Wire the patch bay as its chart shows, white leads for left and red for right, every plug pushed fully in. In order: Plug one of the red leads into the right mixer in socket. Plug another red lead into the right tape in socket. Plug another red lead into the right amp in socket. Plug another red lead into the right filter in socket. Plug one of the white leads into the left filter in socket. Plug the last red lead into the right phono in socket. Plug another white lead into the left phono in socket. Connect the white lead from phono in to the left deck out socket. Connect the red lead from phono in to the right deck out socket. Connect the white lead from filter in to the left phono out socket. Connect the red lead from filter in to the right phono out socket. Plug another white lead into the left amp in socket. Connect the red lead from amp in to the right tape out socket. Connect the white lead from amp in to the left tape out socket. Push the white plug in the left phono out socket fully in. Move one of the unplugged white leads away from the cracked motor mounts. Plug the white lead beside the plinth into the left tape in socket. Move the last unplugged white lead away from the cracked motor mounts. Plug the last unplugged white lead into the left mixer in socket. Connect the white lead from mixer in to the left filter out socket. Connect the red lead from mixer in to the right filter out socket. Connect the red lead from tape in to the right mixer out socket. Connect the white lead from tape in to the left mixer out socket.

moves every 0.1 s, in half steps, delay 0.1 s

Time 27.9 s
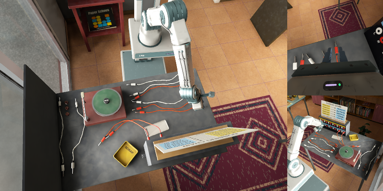C568 R596745334557582502503500400023e537640396

R503544497500494500500e510526476
R501536498
R502524499
R500514500
R500510500
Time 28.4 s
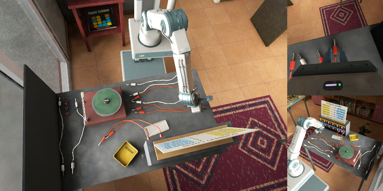C568 R597754333557582504507500400023e539646390

R500508500
hold
hold
R500506500500500500477
R500502500
hold
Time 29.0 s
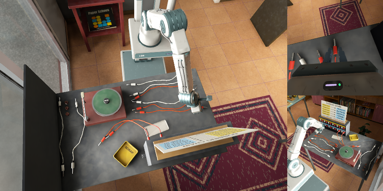C568 R597754333558582503507499400012e538646390

hold
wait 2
R499484498502506501500
R495468497502512501500
R487462491500522500500
R480468487500530500500
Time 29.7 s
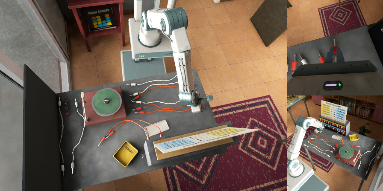C568 R597751333557582502503500400010e538644392

R473476481500534500500
R471482479500536500500
R468488476500538500500
R468488476500536500500
R465488475500536500500
